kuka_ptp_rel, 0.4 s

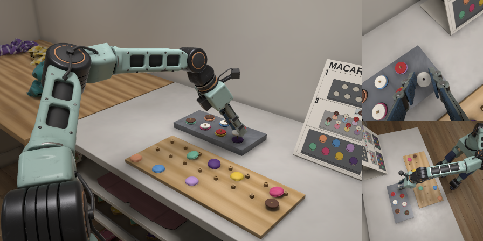R joints -42 70 -72 74 -123 -47 15, 749 -21 874, 42 -34 -84, -61 -79 1, 31. Torso joints 275. Camera -259 -383 1421, 78 43 -44, 47 -88 -3

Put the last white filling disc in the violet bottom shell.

PTP_REL {A1 0.38, A2 1.07, A3 0.62, A4 -0.64, A5 0.37, A6 0.60, A7 0.47}
GRIP(25.5)
